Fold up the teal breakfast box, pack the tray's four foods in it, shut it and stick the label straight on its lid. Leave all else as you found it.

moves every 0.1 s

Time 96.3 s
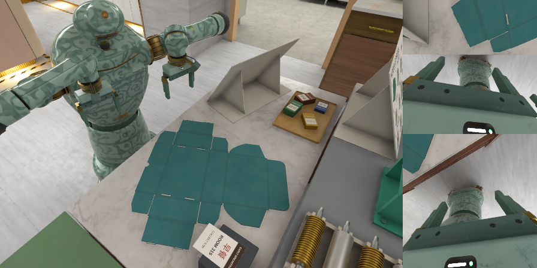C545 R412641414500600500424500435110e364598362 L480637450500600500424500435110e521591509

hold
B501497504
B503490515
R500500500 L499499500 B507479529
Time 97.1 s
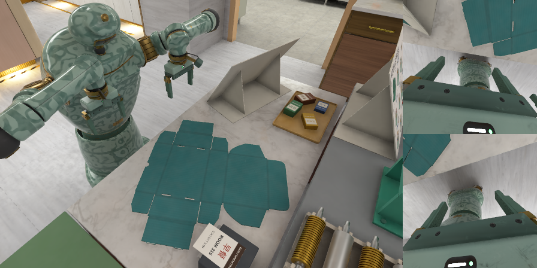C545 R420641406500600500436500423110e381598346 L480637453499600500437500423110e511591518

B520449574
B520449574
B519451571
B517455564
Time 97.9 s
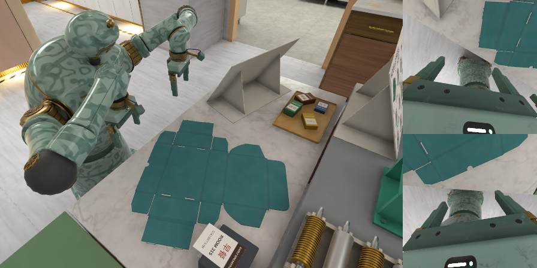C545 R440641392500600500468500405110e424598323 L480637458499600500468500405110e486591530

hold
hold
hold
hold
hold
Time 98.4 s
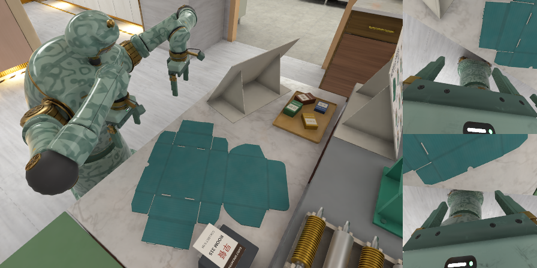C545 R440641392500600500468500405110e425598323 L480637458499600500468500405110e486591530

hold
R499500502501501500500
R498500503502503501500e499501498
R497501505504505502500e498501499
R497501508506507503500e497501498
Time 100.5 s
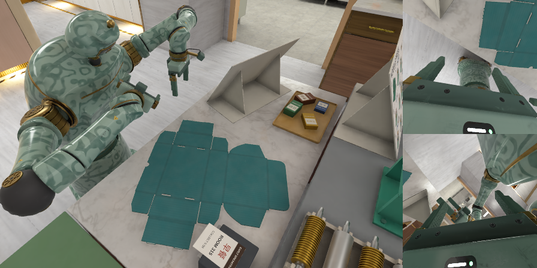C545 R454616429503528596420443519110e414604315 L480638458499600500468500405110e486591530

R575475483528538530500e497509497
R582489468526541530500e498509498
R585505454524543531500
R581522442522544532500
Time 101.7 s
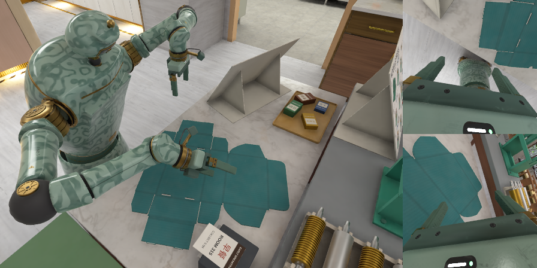C545 R520647357585553502548425455110e415611314 L480637458500600500468500405110e486591530

R490519460519536522500e511498506
R485515470518533521500e510495506
R482513478517530520500e510496506
R480510485516527520500e510497506
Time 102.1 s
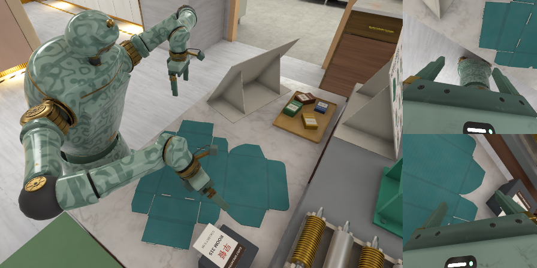C545 R514656340556581484530462413110e419611316 L480637458499600500468500405110e486591530

R479506491515524519500e510497506
R479502495514521517500e508497505
R481500499512518515500e508497505
R482497502511516514500e508497505
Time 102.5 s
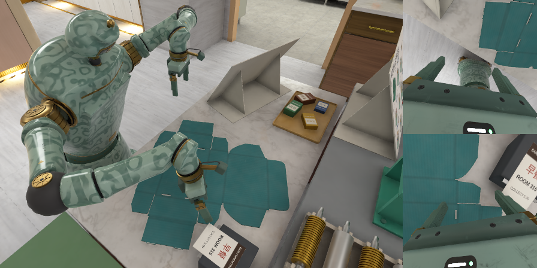C545 R506658337531594488509485402110e422609318 L480637458499600500468500405110e486591530

R484496504510514513500e508498505
R486495504509511512500e505498504
R488495504508509510500e506498504
R490494504506507508500e504499503
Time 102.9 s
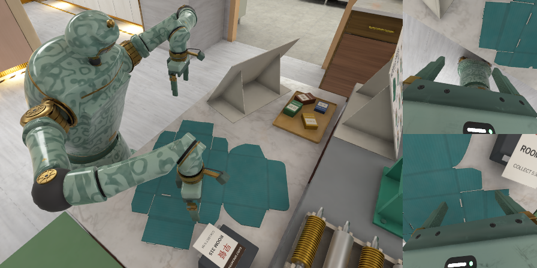C545 R499656339510599500490501401110e425609320 L480637458499600500468500405110e486591530

R492494504505506507500e504499503
R493496504504504506500e502499502
R495497502503503504500e501499501
R497497501502502502500e502499501
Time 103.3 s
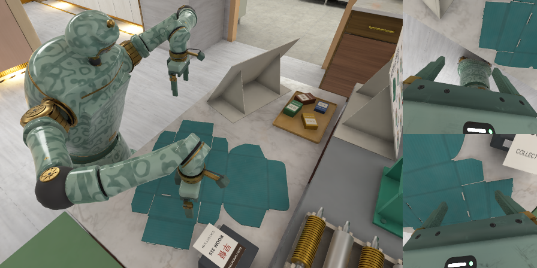C545 R497655341502600506483506402110e426608321 L480638458499600500468500405110e486591530

hold
hold
hold
R505508496 L507506492500499500500
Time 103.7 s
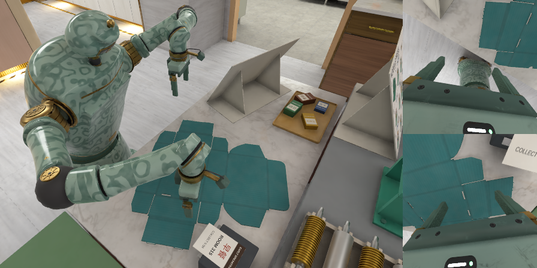C545 R496654341501600507482507402110e426608321 L480637458499600500468500405110e486591530

R510518491500500500482 L517514482499498500494
R516527487501500500500 L527522471498497500500
R517528486501500500471 L532527465498497500489
R513525489 L535530461498496500500
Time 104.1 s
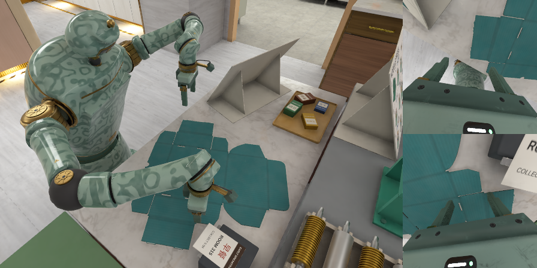C545 R502664336501600508482508402063e430614323 L491646447499600498472498404093e492596520

R508522493500500500492 L537531460498496500488
R505519496 L538532459497496500500
R502516498 L537532459497496499489
R500510500 L535530461497496499500
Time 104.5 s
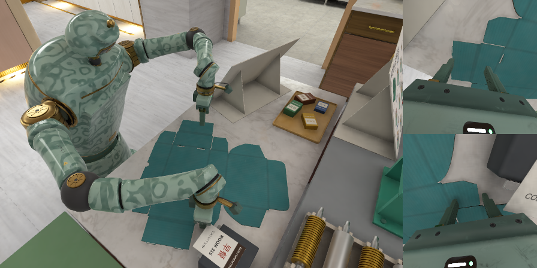C545 R505673333500600508482508402055e433619325 L507660429498600496478495403070e497607503

L532528464497497499489
L526525472498497499500
L517522481498498499496
L509520490
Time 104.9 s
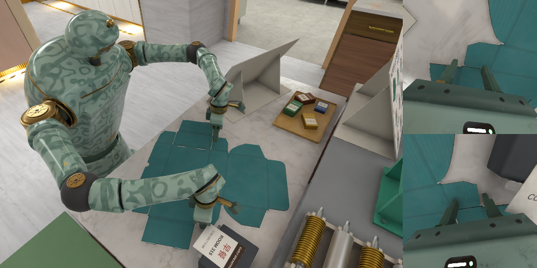C545 R505673333501600507482507402055e433619325 L517671417498600493482493402055e498616490

L505519496
L502512498
hold
R500503500501500500500
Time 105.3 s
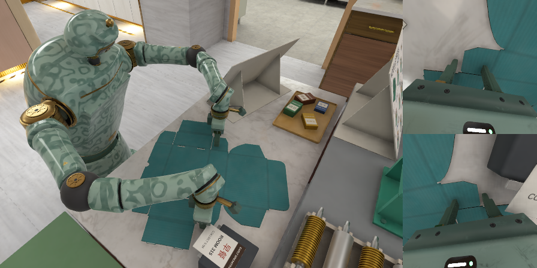C545 R505673333501600507482507402055e433619325 L518674416499600493482493402055e497618489

hold
hold
R501502505 L500504493
R501502509 L500502488
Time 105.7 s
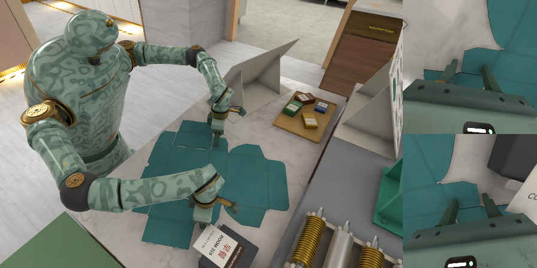C545 R505673334502600506482507402056e433619325 L518674416499600494482494402056e497618488

R502502509 L499501488
R501501507 L499501492
R501500506 L499500495
R501498506 L499498495
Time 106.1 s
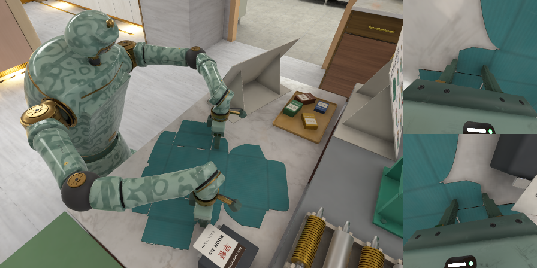C545 R505673335501600506482506402056e433619325 L518674413499600494482494402056e497618485

R501494507504500500500 L499494495496501500500
R501489507505500499500 L498489495495500501500
R501486509506499498500 L497485494494500501500
R501485511507499498500 L496485492493500501500
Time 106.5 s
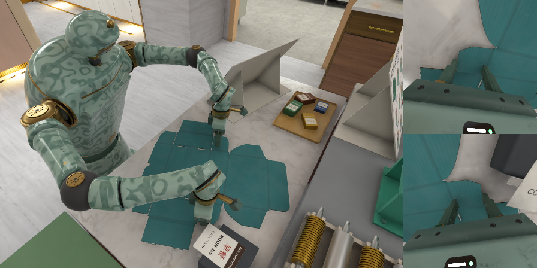C545 R505670335502600509482509402056e433618325 L519671413498600491482491402056e497617487

R502483514510500498500 L496483488490501502500
R503481518513500498500 L495481484488501502500
R504482524512499497500 L494481478488500501500
R505486529510499497500 L493484472490500500500
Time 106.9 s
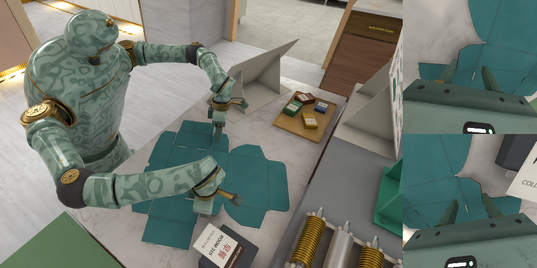C545 R506660339505598519482520404057e432615324 L518662410498598480482480404057e497615489

R506491535509499496500 L491489466490501500500
R507498538510499496500 L491496463489501500500
R507508538512499496500 L491507461488501500500
R506518535513499496494 L491517462488500500494
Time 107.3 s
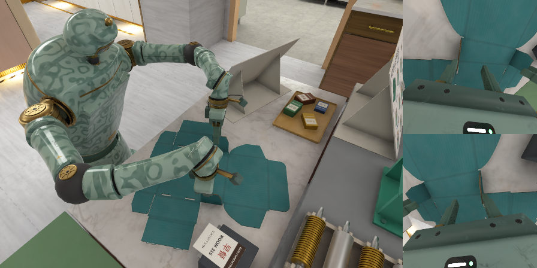C545 R508653350510596527484528405055e433614325 L516655399500596470480471406055e496613483

R505530529511499497500 L492530467489500502500
R505535522510500498491 L494542475491500503486
R502522516507500498500 L497526485492500501500
R498520509504500498500 L496520494495500500500
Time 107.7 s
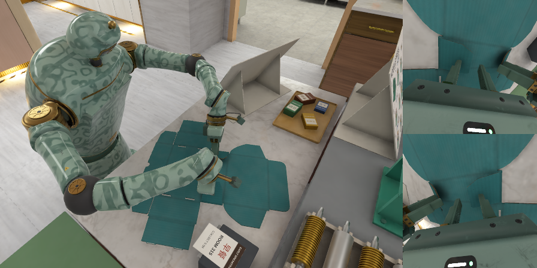C545 R511665362514591540486542410040e433623324 L514667387498591458480458411040e496623480

R499516503 L498516497
R500508501501500500500
R500504500501500501491 L500505500500500500491
hold
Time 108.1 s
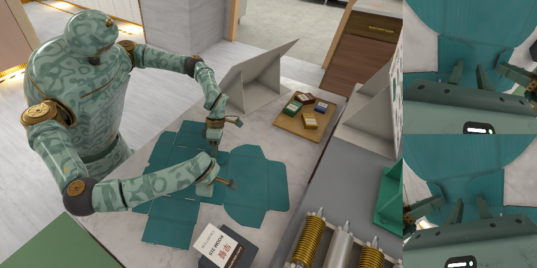C545 R510668362514590542486543411031e432625324 L513670387499590456480457412031e496626480

hold
hold
hold
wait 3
R490496501499500501500 L490496502501500501500
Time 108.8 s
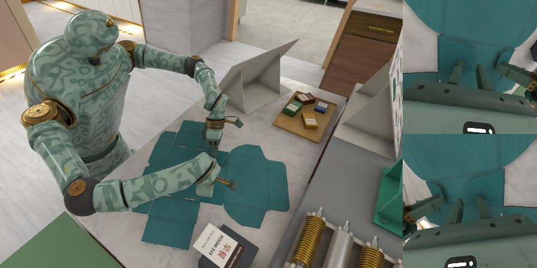C545 R510668362514590542486543411031e432625324 L513670387499590457480457412030e496626480

R478488499497500502495 L479488507503500502496
R462480496494500504500e477480483 L465480516506500502500
R451477492492500505496 L458477525509500501496
R445487485491500505500 L454487534510500501500
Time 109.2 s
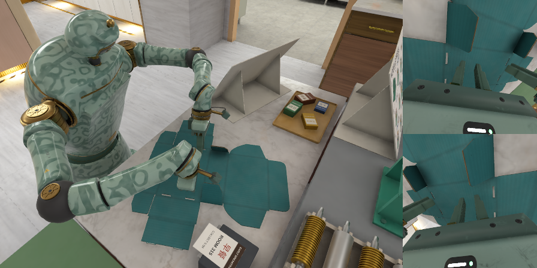C545 R493661360509594533484534407022e423618318 L498663395497594466481466408022e497618484

R443499478490500504511 L454499540511499500511
R441505475489500504500 L454505544511499500500
R441505475490500504511 L455506544511500500521e500485517
R444507476490500504500 L457507542511500500500e499486511
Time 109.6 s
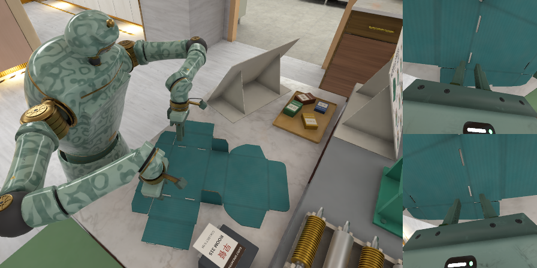C545 R469663350505598519482519404044e404616309 L479665413498598480482480404025e497611493

R451508478491499503509 L462508538511500499530e499487507
R462512483493499503500 L471512529508500500500e499493503
R474515488495500503500 L481516520506500500500e500500501
R485519491496500502500 L489519514504500500500
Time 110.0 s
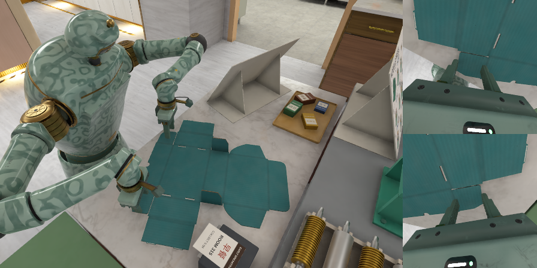C545 R455669344502600510482510402053e390617307 L468671424499600490482490402052e497608495

R491519494 L493519509503500500500
R495513498 L496513504
R498504499499500500503 L498504501501500500503
hold
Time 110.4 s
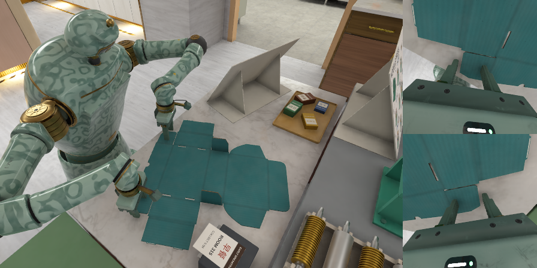C545 R453673343502600507482508402056e388619306 L467674425499600493482493402052e497609495

R499502499
hold
hold
hold
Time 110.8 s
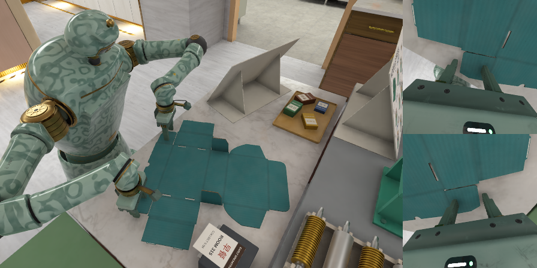C545 R453673343502600507482507402056e388619306 L467674425499600493482493402055e497609494

hold
hold
R501502504 L498503495
R503502509 L498502490
R503502510 L498501489
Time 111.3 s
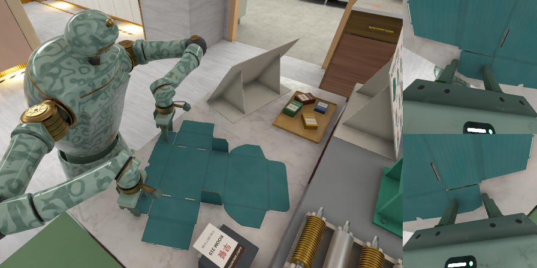C545 R453673344501600506482506402056e389619306 L466674423499600494481494402056e497609492

R503501507 L499501492
R502500505 L499500495
R502498505503499500500 L499498495
R501494506504499499500 L499494495496500501500
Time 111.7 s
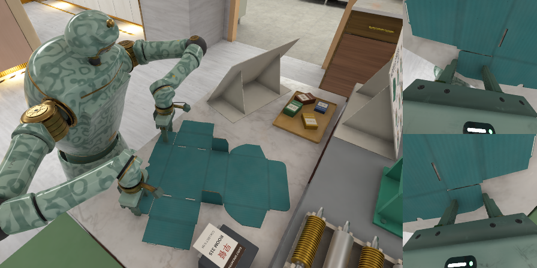C545 R454673345501600506482506402057e390619307 L466674423499600495482495402057e497609491

R501490507505499499500 L499489494494500501500
R501487509506499499500 L499486493493500501500
R501486510508500499500 L498485491493500501500
R502484513511500498500 L498483488490500502500
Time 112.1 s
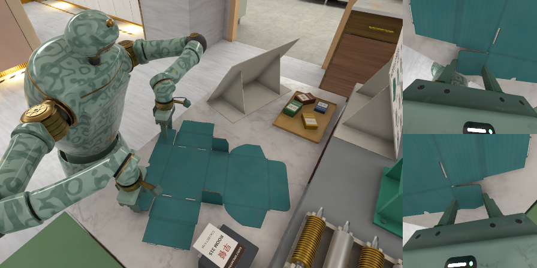C545 R454668345502599512482512402058e389618306 L466669422498599489482488402057e497607494

R502482518513500498500 L497481484487500502500
R503482524512499498497 L496481478488500502500
R504486529511499498500 L495484472490500502500
R506491535512499498500 L494489466490500501500e501508484
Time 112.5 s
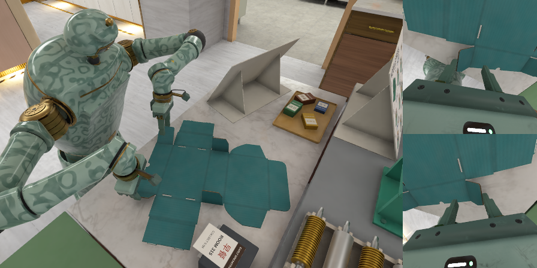C545 R455657352505598521482521404056e390615307 L465658416497598478482478404057e496604494

R506497539513499498500 L493496462489500501500
R506507539514499498500 L493507462487500502500
R506517537514499498494 L493517464487500503493
R505529531513499499500 L494529468489500503500
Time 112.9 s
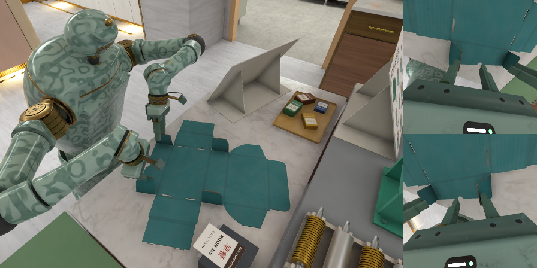C545 R458658367507594533484534407049e395615307 L462657402495594466482465408049e496606487

R504536523512499499491 L495539474491500502493
R502525516508500497500e496510499 L497527484491500501500
R499521510505500498500 L497522494494500500500
R500515503 L500516498
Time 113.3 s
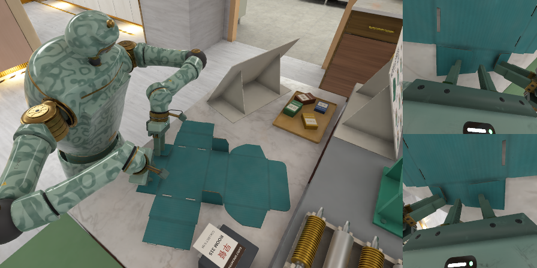C545 R459668372509590542485543411040e395621307 L461669396493590458483457411040e497620484

R500507500 L500507499
R500505500500500500492 L500504499499500500491
hold
R500503502501500500500
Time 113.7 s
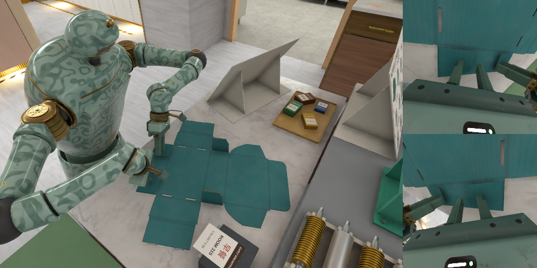C545 R459669372509590542485543411032e395621307 L461670396494590457483457411031e497621485

hold
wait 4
R501492501499500499500 L502490502501499498500
R504481500496500497500 L503477509503501495500
R515474498490501497500 L503465522506507492500
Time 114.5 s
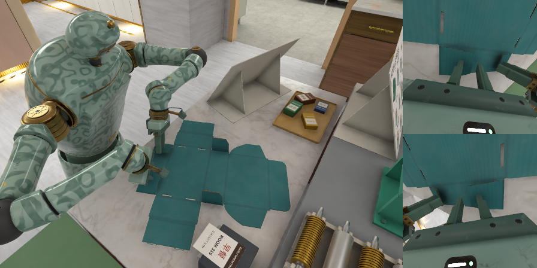C545 R459667372510591541485542410031e396619307 L462668397496591459482459410031e497616485

R528477497485501499516 L504461531509514491505
R542492497482501502500 L505469530511522491500e498474513
R548509499481501504540 L504481525510529492509
R543521502482501504531 L502492516508532493500
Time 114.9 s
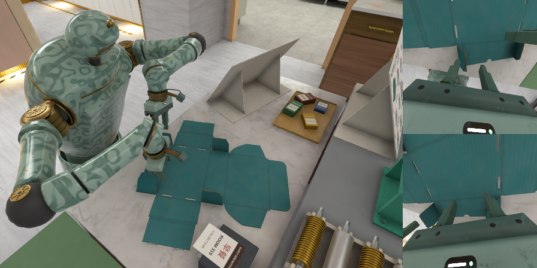C545 R475662370509598516484517403074e416612314 L464653410499596473450476417045e496604490

R533525505485501503528 L500497508506534494511
R521523504490501502500 L499500504505534494500
R512520503494500501508 L499502503505534495511
R505518502497500500500 L499503502505534495500e501513491
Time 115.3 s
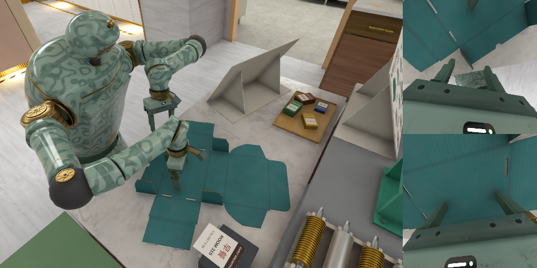C545 R486671372504600500482501402110e431613323 L464653412496598481414487450067e496607488

R502515501 L499504502504534494511
R500510500 L500505502504534494500
L501507501504533495511
L501514501504528496500
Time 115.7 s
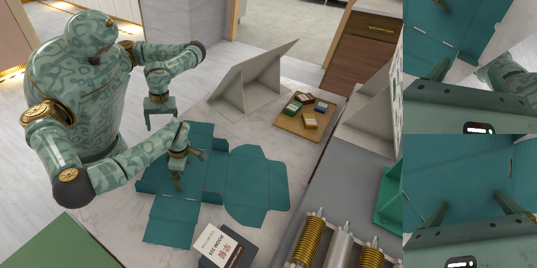C545 R486673372505600500482500402109e431614324 L464655413497599488400496492089e496612484

L501521501503521496506e500523493
L501526501501512498500e501526497
L501526500e500522500
L501516500500500500500e500513500
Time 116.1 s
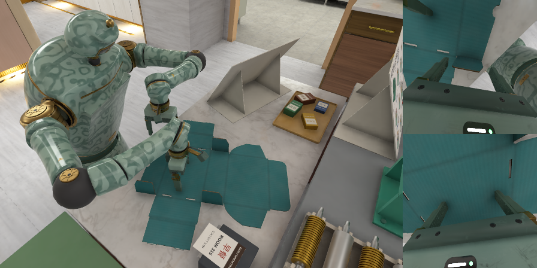C545 R486673372505600500482500402109e431614324 L464665414498600491402500519095e497622482

L500505500
hold
hold
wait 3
L502500499
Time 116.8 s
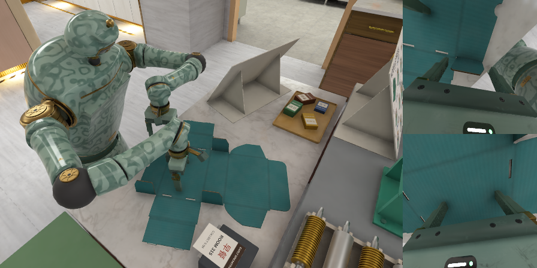C545 R486673372505600500482500402110e431614324 L464666414498600491402500518095e496623482

hold
hold
hold
L510497498
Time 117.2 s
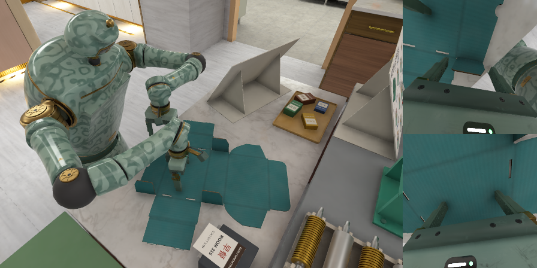C545 R486673372505600500482500402110e431614324 L464666413498600491402500518095e496623482

L519492495
L522486495
L521482496
L525482496500500499500
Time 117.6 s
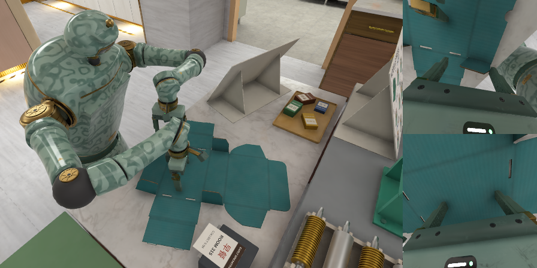C545 R486673372505600500482500402110e431614324 L472660411497600491402499519095e497620483

L530485495
L533489495500500496500
L535493495499500492500e500499499
L534498495498500490500
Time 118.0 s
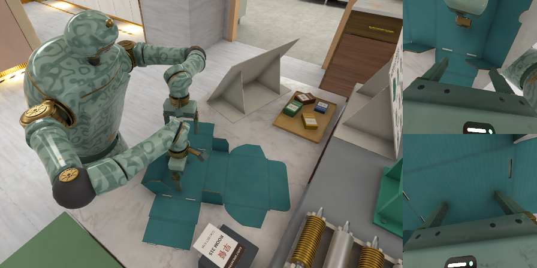C545 R486673372505600500482500402110e431614324 L485654409502599490402504519095e497617483

L532503495498499489500
L529506495499499489500
L524507496499500489500
L517506497499500491500
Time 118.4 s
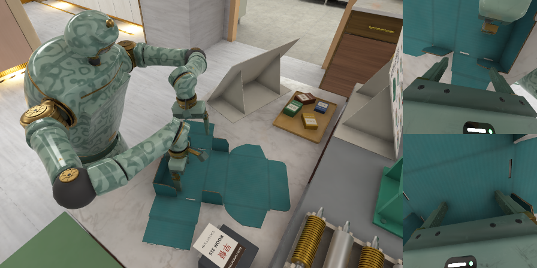C545 R486673372505600500482500402110e431614324 L495655407515598488403517518095e497618483

L509504499499500494500
L503497500501499502500
L502491500502499509503
L511487498502500510500
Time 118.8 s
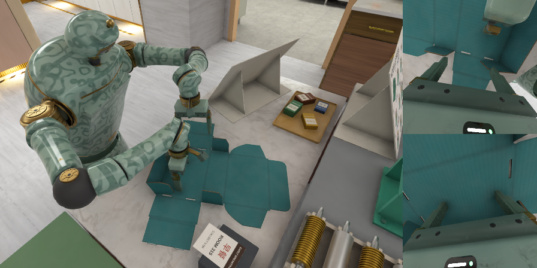C545 R486673372505600500482500402110e431614324 L496653407510599489402512518098e497617483

L526488495501500507506
L544497492500500499500e497507488
L553509491498500493506
L539529494499500493500
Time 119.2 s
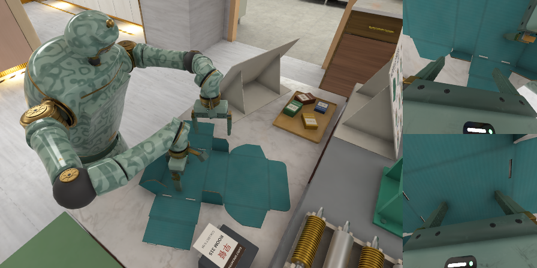C545 R486673372505600500482500402110e431614324 L514653404510599489402512518110e495618478

L521543497
L508541499
L501530500
L492511501500500503500
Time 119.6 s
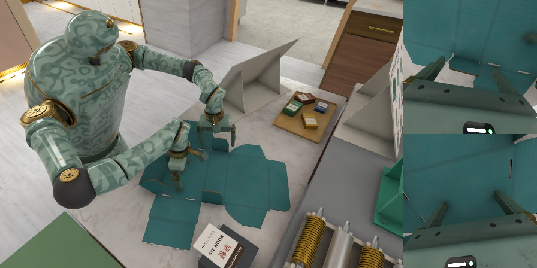C545 R486673372505600500482500402110e431614324 L517667403511599489403513518110e495629478

L485495502501500508500
L482481503502500511500
L480476503502500513500
L475475503502500514500
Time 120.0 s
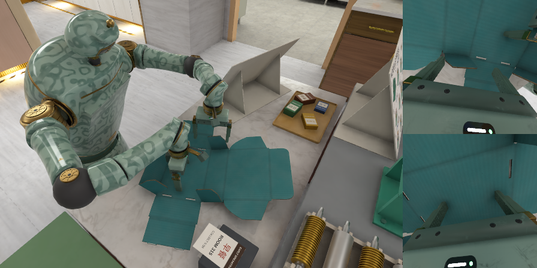C545 R486673372504600500482500402110e431614324 L511660405499600491402500518110e495624478

L471479503503501515500
L469485504503501515500
L468491504503500514500
L469497505502500512500
